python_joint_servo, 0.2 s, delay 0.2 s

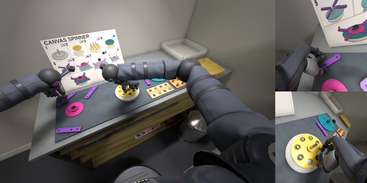R joints 83 21 -90 96 57 -115 132, 544 -119 911, 0 0 -100, 46 -89 0, 5, tips 18 32 106, 18 61 108, 7 44 66, -10 41 59, -22 40 53. L joints 85 41 -93 90 49 -87 95, 633 265 900, 0 0 -100, -74 -68 0, 32, tips 15 -23 125, 24 -70 126, 6 -70 125, -10 -40 66, -21 -39 59. Torso joints 653. Base. Camera 126 -25 1363, 64 -22 -74, -32 -95 0
right.servo_j([1.453, 0.371, -1.568, 1.678, 0.992, -2.011, 2.305])
right.gripper.move(0.005)
right.move_thumb(0.018, 0.032, 0.106)
right.move_index(0.018, 0.061, 0.108)
right.move_middle(0.007, 0.044, 0.066)
right.move_ring(-0.010, 0.041, 0.059)
right.move_little(-0.022, 0.040, 0.053)
left.servo_j([1.480, 0.719, -1.615, 1.579, 0.853, -1.510, 1.662])
left.gripper.move(0.032)
left.move_thumb(0.015, -0.023, 0.125)
left.move_index(0.024, -0.070, 0.126)
left.move_middle(0.006, -0.070, 0.125)
left.move_ring(-0.010, -0.040, 0.066)
left.move_little(-0.021, -0.039, 0.059)
torso.move(0.653)
base.move(0.000, 0.000, 0.000)

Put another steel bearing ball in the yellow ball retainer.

right.servo_j([1.560, 0.204, -1.710, 1.482, 1.234, -1.991, 2.567])
right.gripper.move(0.002)
right.move_thumb(0.018, 0.034, 0.105)
right.move_index(0.019, 0.057, 0.106)
right.move_middle(0.007, 0.044, 0.067)
right.move_ring(-0.010, 0.041, 0.060)
right.move_little(-0.021, 0.040, 0.053)
left.servo_j([1.485, 0.719, -1.613, 1.581, 0.857, -1.516, 1.659])
left.move_thumb(0.015, -0.022, 0.125)
torso.move(0.650)
